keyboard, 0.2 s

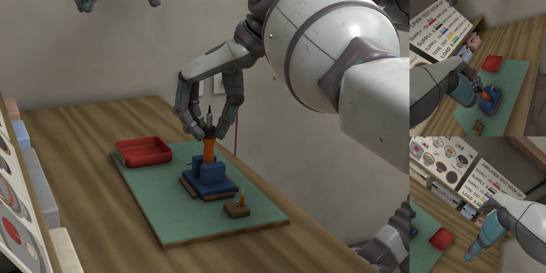R -159 136 1039, 0 100 0, -84 0 -54, 119, tips 21 -14 152, 30 130 154, 6 130 155. L 15 325 856, 1 100 1, 97 0 -26, 13, tips 21 -41 152, 34 -74 154, 9 -74 155. Camera 451, 1 37 93, 100 -2 0

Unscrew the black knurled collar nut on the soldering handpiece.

L> q20 x13
